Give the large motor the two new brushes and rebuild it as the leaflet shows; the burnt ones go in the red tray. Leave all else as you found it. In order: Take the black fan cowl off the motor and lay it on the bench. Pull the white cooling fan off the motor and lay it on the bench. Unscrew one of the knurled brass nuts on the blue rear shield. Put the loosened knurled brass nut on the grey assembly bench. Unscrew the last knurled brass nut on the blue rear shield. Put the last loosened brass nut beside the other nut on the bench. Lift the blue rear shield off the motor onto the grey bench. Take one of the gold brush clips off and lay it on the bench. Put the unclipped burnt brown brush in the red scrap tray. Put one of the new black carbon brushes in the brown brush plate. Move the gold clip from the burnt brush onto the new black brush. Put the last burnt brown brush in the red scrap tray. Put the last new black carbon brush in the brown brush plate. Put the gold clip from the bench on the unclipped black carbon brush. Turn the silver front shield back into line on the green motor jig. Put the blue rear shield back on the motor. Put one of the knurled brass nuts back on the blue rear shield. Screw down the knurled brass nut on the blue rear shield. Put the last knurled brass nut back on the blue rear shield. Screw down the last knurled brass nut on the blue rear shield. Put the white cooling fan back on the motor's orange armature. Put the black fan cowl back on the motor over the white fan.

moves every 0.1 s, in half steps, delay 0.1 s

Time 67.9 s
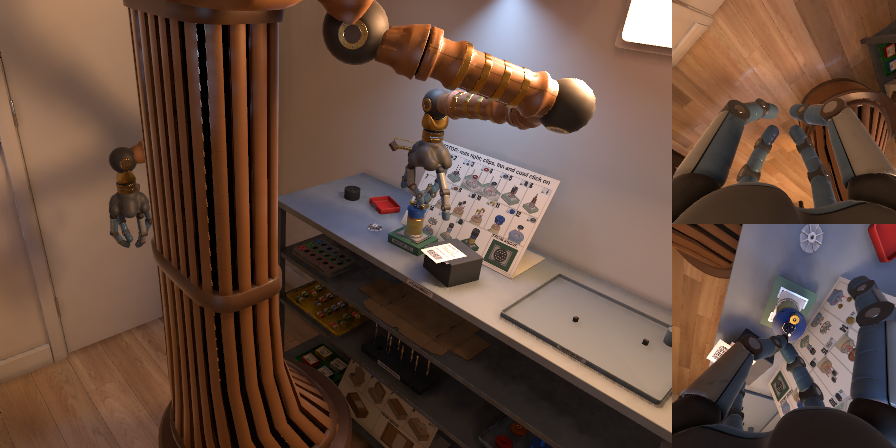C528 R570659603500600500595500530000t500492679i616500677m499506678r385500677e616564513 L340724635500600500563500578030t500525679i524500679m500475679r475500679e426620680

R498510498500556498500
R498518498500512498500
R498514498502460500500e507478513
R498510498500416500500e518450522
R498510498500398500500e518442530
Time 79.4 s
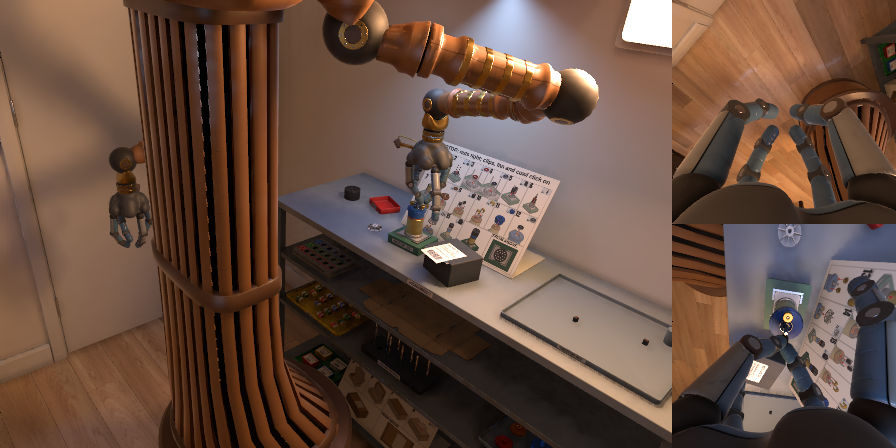C528 R570659603499600500600501505000t500492679i616500677m499506677r385500677e617560514 L340724635500600500563500578030t500525679i524500679m500475679r475500679e426620680

R498518498500490498500
R498510498500440500500e508468519
R498510498500408500500e512450527
R498510498500396500500e511444531
R498510496500394502500e507450531
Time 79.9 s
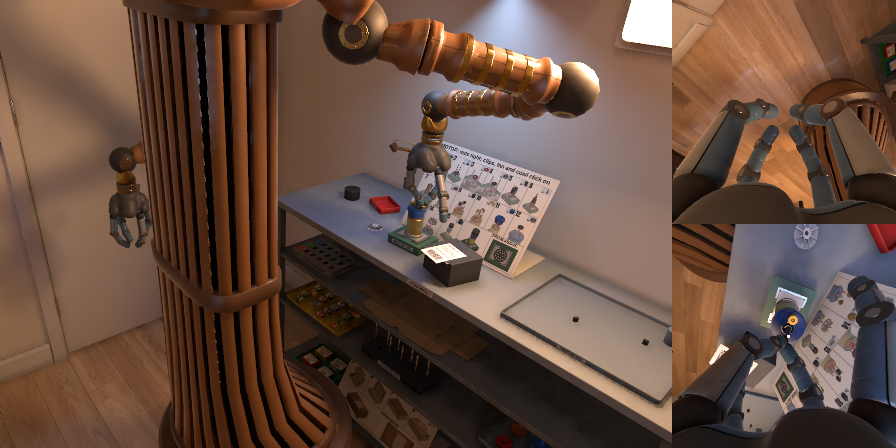C528 R570660603501600500591499542000t500492679i616500677m499505677r385500677e617557516 L340724635500600500563500578030t500525679i524500679m500475679r475500679e426620680

R498510496500396502500e505450533
R498510496500396500500e503454534
R498510496500396500500e501456536
R498508496498404502500e501456532
R498498496498440500500
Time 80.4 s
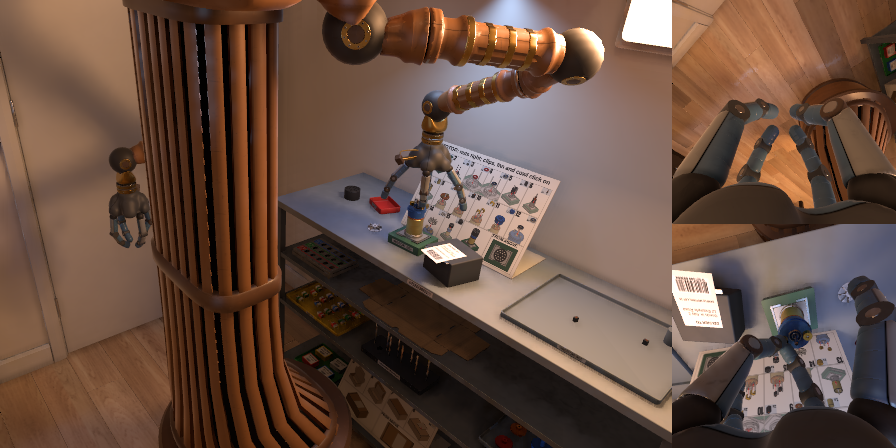C528 R570660603500600500516500599000t500492679i616500677m499505677r385500677e619542524 L340724635500600500563500578030t500525679i524500679m500475679r475500679e426620680

R500490496500484500500
R500490496500536500500
R500494496500578500500e500534480
R498498496500594500500
R498498498502596500500e498544472
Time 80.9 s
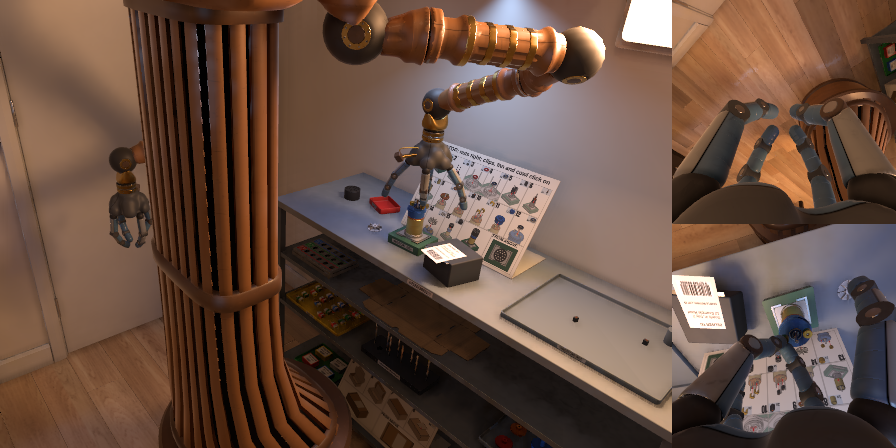C528 R570659603500600500537500593000t500492679i616500677m499506677r385500677e619542524 L340724635500600500563500578030t500525679i524500679m500475679r475500679e426620680

R498500498502598500500
R500500498500600500500e494550475
R500500498500602500500
R500500496500602500500e488556477
R498506496500582500500
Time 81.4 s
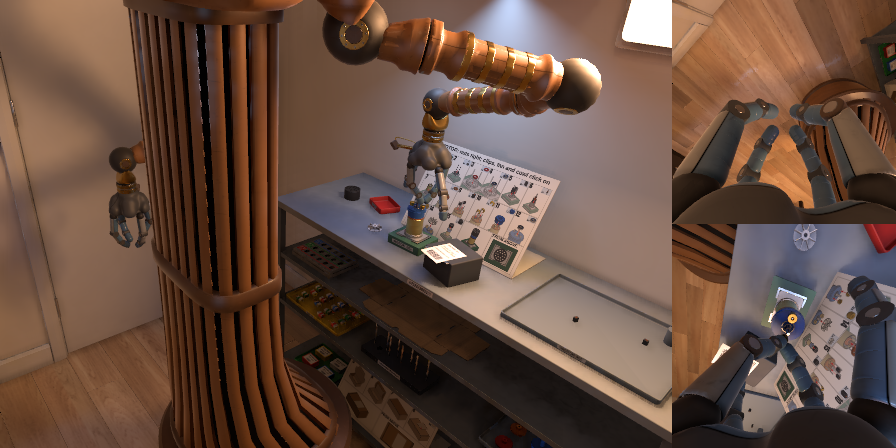C528 R570659603499600500597501523000t500492679i616500677m499506677r385500677e618555516 L340724635500600500563500578030t500525679i524500679m500475679r475500679e426620680

R498514498500540498500
R498516498500490498500e499502512
R500510498500440500500e508466521
R498510498500406500500e512448529
R498510498500396500500e509448533
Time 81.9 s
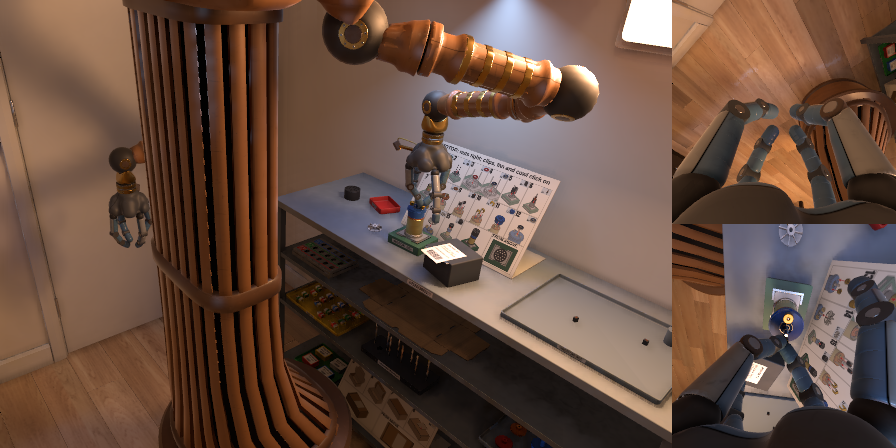C528 R570660603500600500597500524000t500491679i616500677m499505677r385500677e617559515 L340724635500600500563500578030t500525679i524500679m500475679r475500679e426620680

R498510498500396500500e508452529
R498510498500396502500e505450533
R498510496500396502500e503452532
R498510496500396500500e501456532
R498508496500402500500e499460532
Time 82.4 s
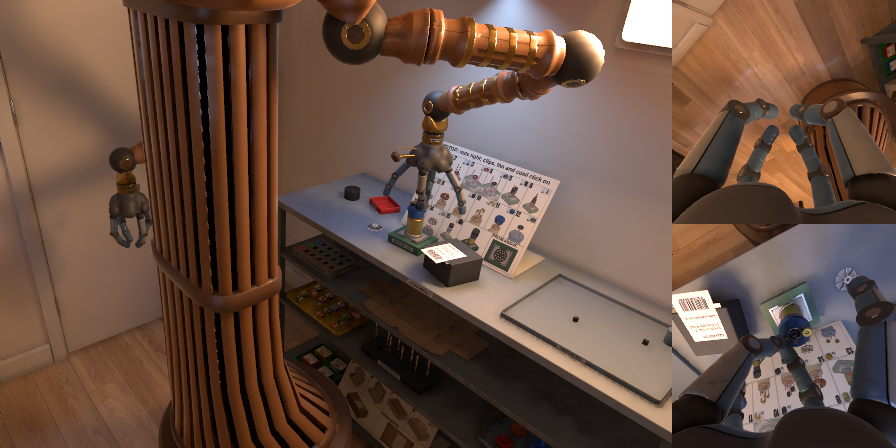C528 R570660603500600501534500594000t500491679i616500677m499505677r385500677e619543524 L340724635500600500563500578030t500525679i524500679m500475679r475500679e426620680

R498498496498438500500
R498490496
R498490498
hold
hold
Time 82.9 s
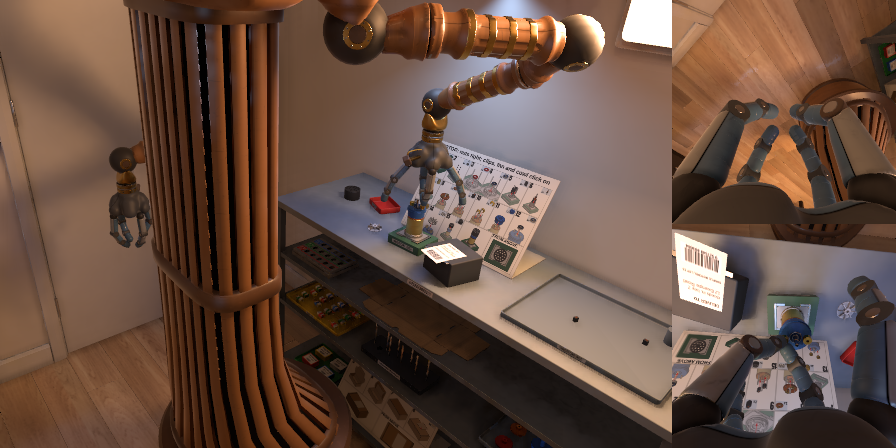C528 R570659603500600500498500600000t500492679i616500677m499506677r385500677e619536528 L340724635500600500563500578030t500525679i524500679m500475679r475500679e426620680

hold
R500498498502540500500
R500498498502582500500e500538476
R500500496500596500500
R500500496500598500500e498548474
R498500496500598500500
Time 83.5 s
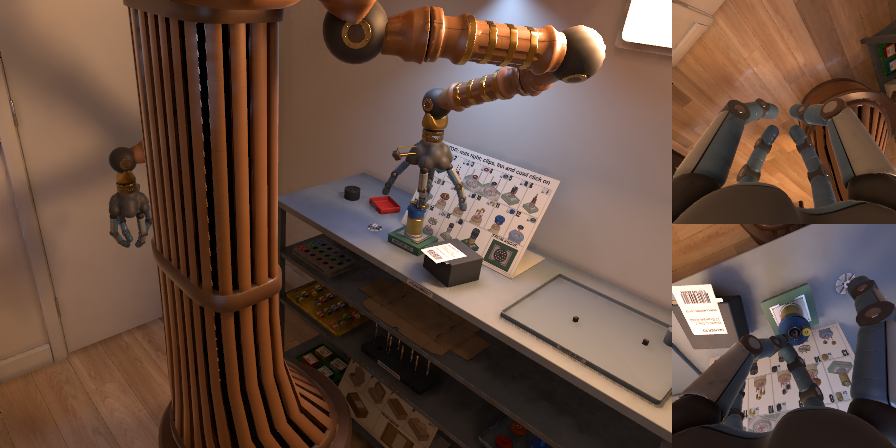C528 R570659603500600500546500589000t500492679i616500677m499506677r385500677e619542523 L340724635500600500563500578030t500525679i524500679m500475679r475500679e426619680

R500500498500600500500e496548474
R498500498500600500500
R498500498500600500500e492550475
R498504498500582498500
R500514498500542498500
